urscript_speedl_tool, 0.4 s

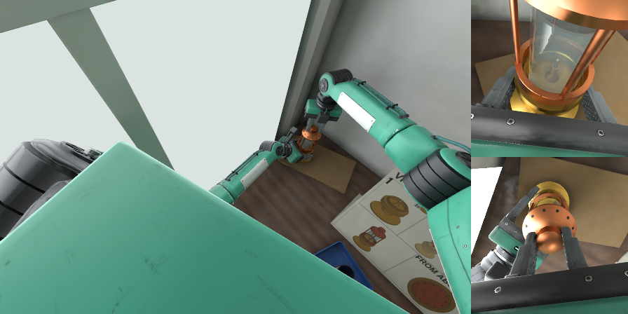R 301 608 517, 0 100 0, 98 0 -19, 31. L 300 747 516, 79 49 36, 41 0 -91, 76. Base. Camera 792, 0 84 54, 100 0 0

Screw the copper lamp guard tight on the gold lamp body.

speedl(in_tool([-0.001, 0.000, 0.008, 0.01, 0.00, 0.63]), a=5) # right
rq_move(253) # right
speedl(in_tool([0.001, 0.000, 0.001, 0.00, 0.00, 0.00]), a=5) # left
rq_move(100) # left
set_base([0.000, 0.000, 0.000])
